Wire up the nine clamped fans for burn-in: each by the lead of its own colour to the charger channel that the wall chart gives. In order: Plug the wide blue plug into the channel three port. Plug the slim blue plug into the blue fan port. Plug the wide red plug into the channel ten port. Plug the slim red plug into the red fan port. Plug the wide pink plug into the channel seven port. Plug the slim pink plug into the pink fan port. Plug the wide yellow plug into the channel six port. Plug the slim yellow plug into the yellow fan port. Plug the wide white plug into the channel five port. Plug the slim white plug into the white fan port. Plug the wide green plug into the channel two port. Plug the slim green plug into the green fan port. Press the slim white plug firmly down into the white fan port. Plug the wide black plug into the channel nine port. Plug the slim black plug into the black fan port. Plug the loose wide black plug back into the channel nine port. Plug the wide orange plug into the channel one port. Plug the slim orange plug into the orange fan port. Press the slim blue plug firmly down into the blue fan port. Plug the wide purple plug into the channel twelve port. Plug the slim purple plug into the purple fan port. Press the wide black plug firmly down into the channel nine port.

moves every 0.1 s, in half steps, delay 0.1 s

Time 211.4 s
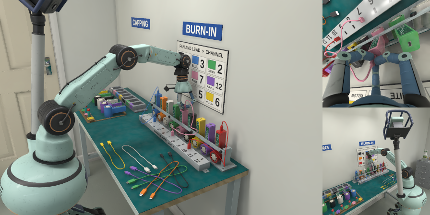C521 R528626575508599485552509585006t500486633i504502624m487506632e456549533

Rt500499500i501500500m499500500
Rt500497500i503502500m497502500
Rt500497500
R500502500
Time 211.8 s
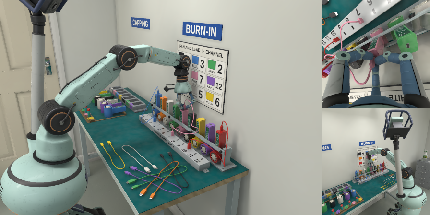C521 R528627576507599485552509585010t500483633i506503624m485507632e456549533

hold
R502494496i504502504m500501500
R503486494i506504506
R506478492508500503500i506504507
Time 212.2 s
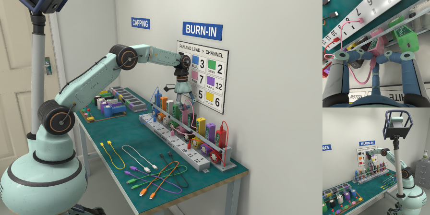C521 R528626576507599485552509585014t500482633i509505626m484508632e456549533

R507472490514498506500t500506500i501501505m504499501
R509472489514498506500
R506478492513500505500t500506499i497498501m504498500
R502488496508500503500t500505499i496498500m505497499
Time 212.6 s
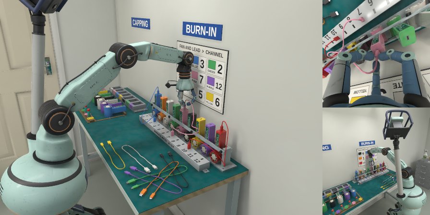C521 R529621574504600494551503586011t500487633i512507633m487507633e456547530

Rt500505500i496497500m505497500
Rt500504500i496497500m504498500
Rt500504500i496497500m504498500
R500502503t500499500i500500499m505497500
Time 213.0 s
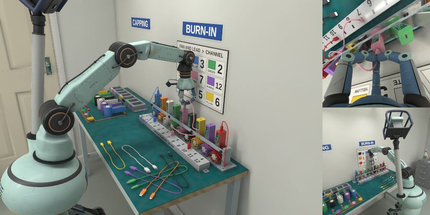C521 R529620574503600497551502586002t500492633i508505633m492505633e456546528

R497504506
R495508507t500501499i498499499m502499499
R495510507t500506497i493496496m505498496
R497514506
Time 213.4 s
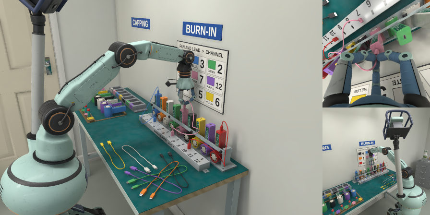C521 R529620575503600497551501586001t500491633i509505633m494503633e456546529

R500518503
R500520500
R501522499
R501518499
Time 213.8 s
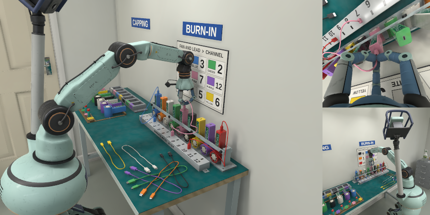C521 R529621575503600497551501586001t500492632i508505633m494504632e456546529

hold
hold
hold
R500512500i494496497m504497497
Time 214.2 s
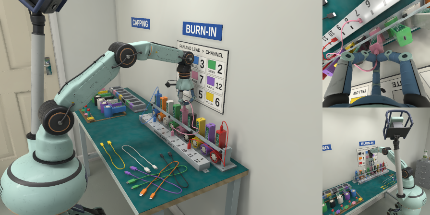C521 R529621575503600497551501586001t500492632i508505632m494504632e456546529

R500508500t500500499i498498498m500500498
R500506500t500493501i505502500m493504500
R501502501t500488501i509505500m489506500
R500498500t500488501i510506501m489506501
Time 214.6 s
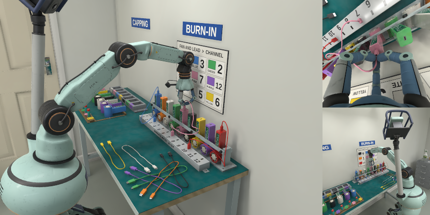C521 R529621575503600497551501586004t500490632i509505632m492505631e456546529

R500490500t500493500i507504501
R497476503
R490460504i501500500
R469446499
